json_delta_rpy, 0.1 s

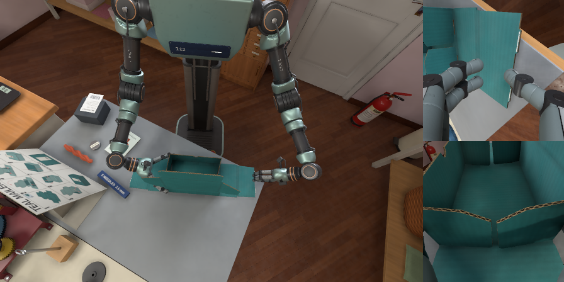R 504 -108 47, 3 92 -39, 100 -3 0, 126, tips 0 -86 138, 12 87 137, -12 86 139. L 509 301 43, -2 -73 -68, 2 68 -73, 24, tips 0 21 145, 12 -20 146, -12 -20 146. Base. Camera 755 36 914, -44 4 -90, -4 100 7

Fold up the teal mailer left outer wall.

{"left": {"position": {"x": 0.6, "y": -2.3, "z": -4.3}}}
